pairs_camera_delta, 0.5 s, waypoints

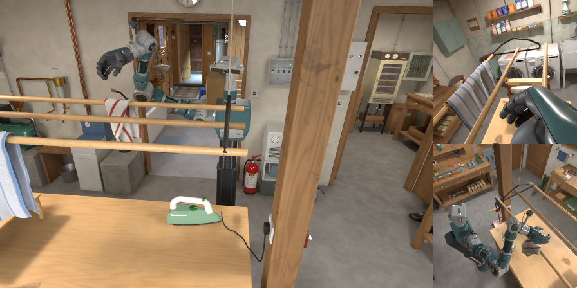R -415 -273 958, -7 89 -46, -100 -5 5, 38, tips 15 20 124, 21 73 126, 4 73 125, -12 74 122, -28 76 109. Camera 939, 2 -91 -42

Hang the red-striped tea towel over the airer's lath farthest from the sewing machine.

position x=+9 y=-75 z=+88 rotation rx=-10.3 ry=-0.3 rz=+0.5 thumb thumb_x=+0 thumb_y=-1 thumb_z=+0 index index_x=+0 index_y=+0 index_z=+0 middle middle_x=+0 middle_y=-1 middle_z=+0 ring ring_x=+0 ring_y=+0 ring_z=+0 little little_x=+0 little_y=+0 little_z=+0
